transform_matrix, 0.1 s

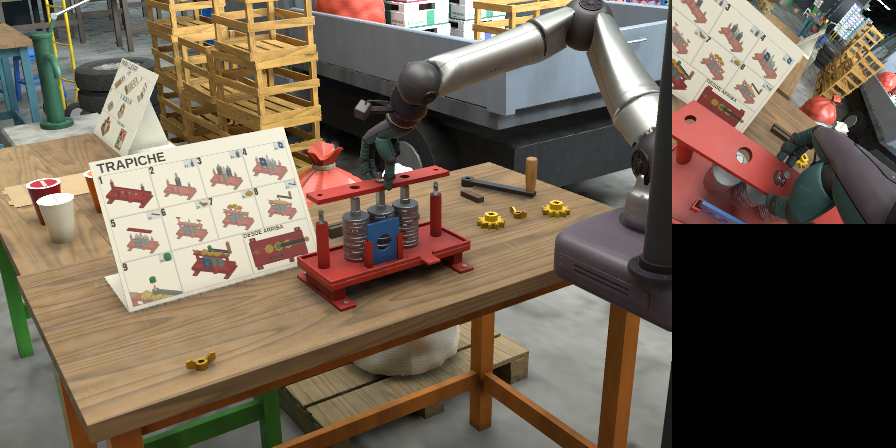R 519 263 203, 0 1 -100, 100 -1 0, 42, tips 15 18 124, 24 74 125, 6 74 125, -10 42 57, -22 42 51. Base. Camera -736 1049 707, 81 -44 -37, -49 -87 -5
matrix: 0.006 1.000 0.003 0.519 1.000 -0.006 0.007 0.263 0.007 0.003 -1.000 0.203; gripper: 0.042; thumb: 0.015 0.018 0.124; index: 0.024 0.074 0.125; middle: 0.006 0.074 0.125; ring: -0.010 0.042 0.057; little: -0.022 0.042 0.051
base: 0.000 0.000 0.000

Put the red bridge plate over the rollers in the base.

matrix: 0.007 1.000 0.003 0.519 1.000 -0.007 0.007 0.263 0.007 0.003 -1.000 0.201; gripper: 0.027; thumb: 0.019 0.057 0.111; index: 0.021 0.054 0.120; middle: 0.005 0.054 0.118; ring: -0.011 0.042 0.056; little: -0.021 0.041 0.052
